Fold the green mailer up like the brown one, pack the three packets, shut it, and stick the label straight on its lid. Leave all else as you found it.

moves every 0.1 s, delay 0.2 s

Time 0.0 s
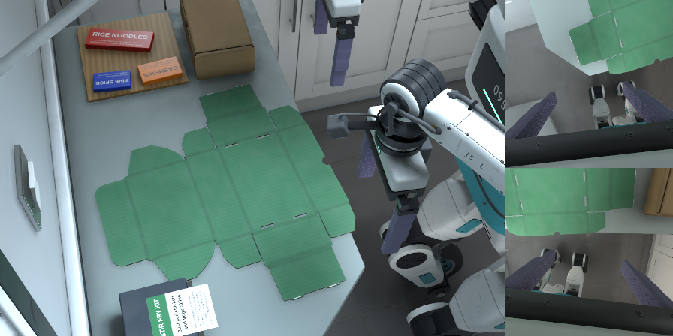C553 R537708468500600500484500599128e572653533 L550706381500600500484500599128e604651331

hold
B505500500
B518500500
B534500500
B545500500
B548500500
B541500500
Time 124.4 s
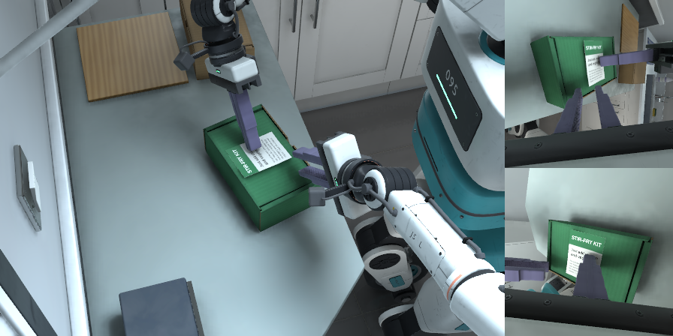C553 R502734434527585454457553573000e527679527 L523727421461564566467423555026e579663311

R489493519 L478501523e474494524
R488501520 L479502523e476498523
R489508517 L481503523e478501522
R494514510 L482503522e480502522
R498514504500500500500 L484504520e482503520
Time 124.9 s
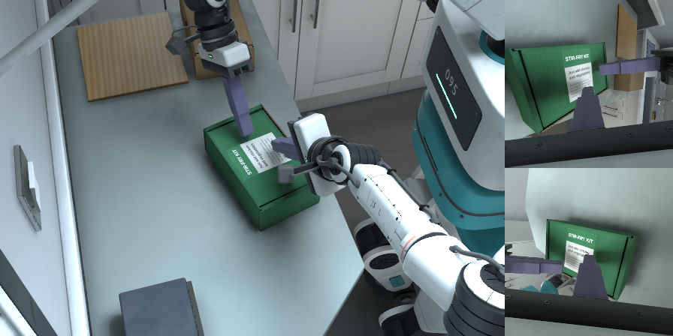C553 R498730440527585454457553573000e528678529 L512728433461565566467424555000e565660322

R500510500 L490507512e488505512
R500507500 L497510504e494507504
L499512500
L500511498
L505507490
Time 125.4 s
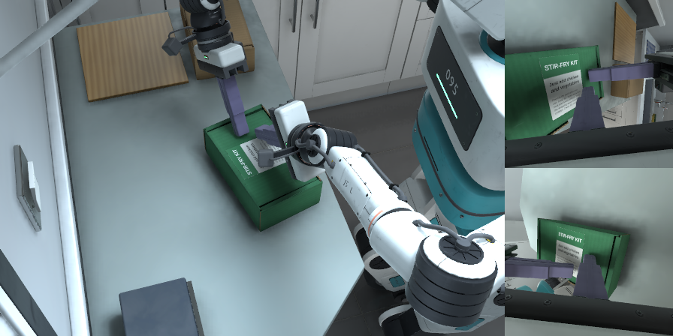C553 R496734443527584454457554572000e528680530 L505731441461564566467424555000e557662331

L510504480
L513504475
L514504474e519497480
L514504474e521496480
L512503476e520496483
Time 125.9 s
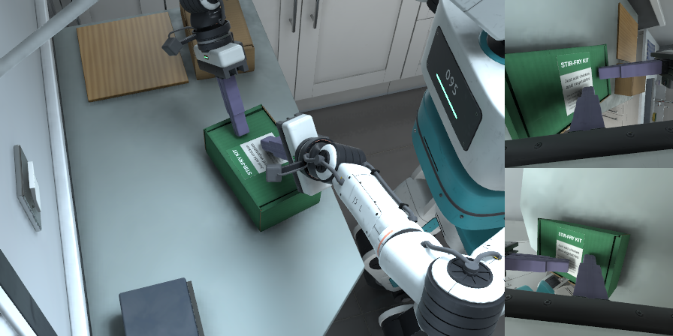C553 R497734443527584453457554572000e528680530 L509733435460563566468423555000e561665324

L501495485
L489487496
L475487509
L466495517
L464501519e476503523
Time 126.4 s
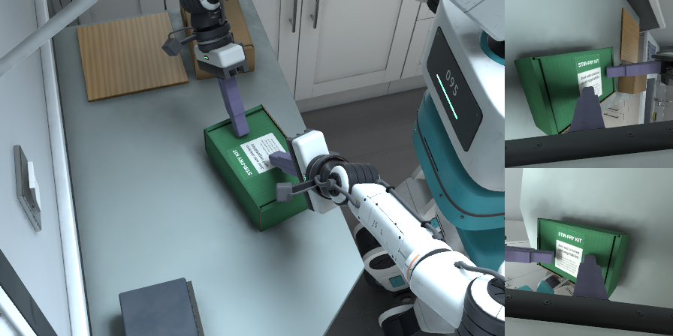C553 R497734443527584454457554572000e528680530 L511730426461564566467423555000e569661319

L467504516e479506521
L479509510
L492514501
L503510490
L509504481
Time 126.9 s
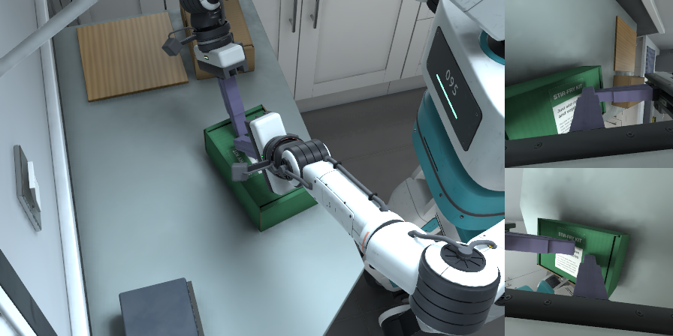C553 R497734443527584453457554572000e528680530 L495731434461565566467424555000e558663329

L513504475
L514504474
L515504474e520502479
L514503475
L511497481
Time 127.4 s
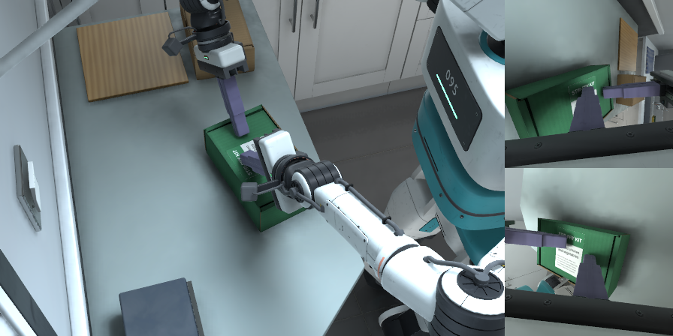C553 R497734442527584453457554572000e528680530 L499732426460563567468422554000e564666321

L507490488
L504485492
L503485494
L501491496
hold
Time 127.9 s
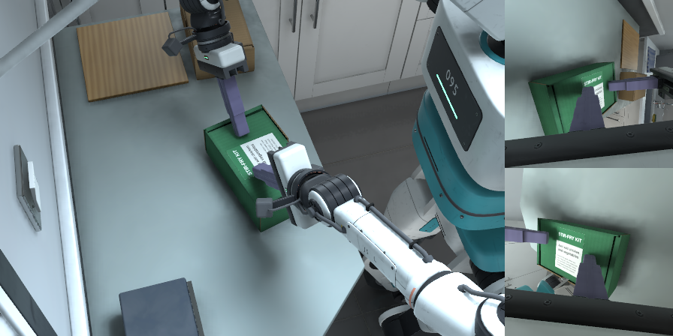C553 R497734442527584453457554572000e528680530 L505729418461564566467423555000e573666314

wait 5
L499501500
hold
hold
R500490501 L504488492
R499473503501500500517 L511475482499500500519
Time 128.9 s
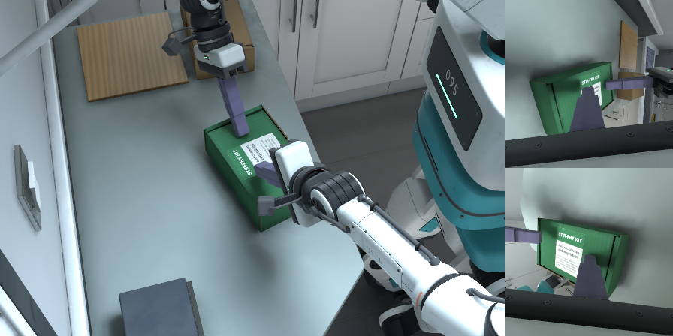C553 R497734442527584453457554572000e528680530 L505726416461564566467423555000e574666313

R493464512 L519473474496500498500
R487467525500500500538e504485503 L524479470494501497540e531495486
R480474536 L526483468493501496500
R477478541500500500540 L527485468492500495540
R479482537501500500537 L525487471493500495526
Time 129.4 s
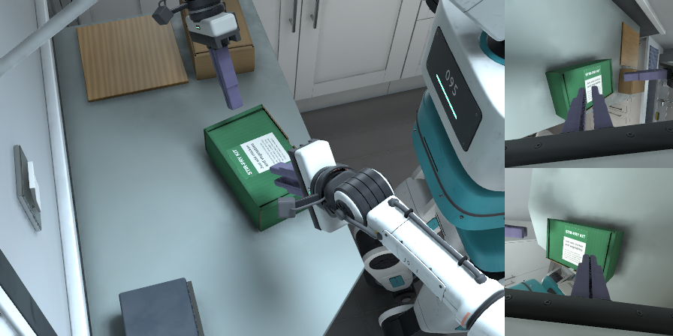C553 R492720450527585454457553573012e529675530 L514715404463569562465428560023e586665306

R482485532 L522489474494501496500
R485488526e496506495 L518491478494501496500
R491493515500500500500e497510497 L510495487
R497500505e497506498
hold
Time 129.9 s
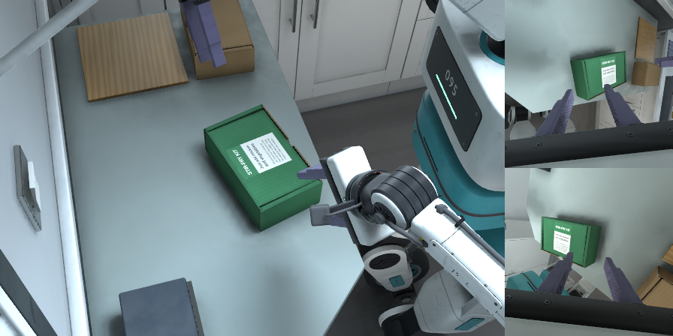C553 R482711468527585454457553573060e529673530 L526709391469578554460438568060e599666302

hold
R500500500
hold
hold
hold
